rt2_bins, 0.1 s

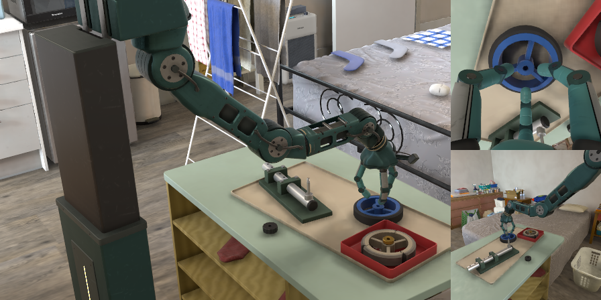R 647 -81 69, 0 0 -100, -100 -2 0, 41, tips 0 -29 153, 25 14 152, -25 14 153. Base. Camera -615 -1295 998, 49 77 -41, 82 -57 -7

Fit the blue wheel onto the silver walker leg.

0 128 128 125 128 128 127 185 128 128 128 128 128 128 128 128 128 128 128 128
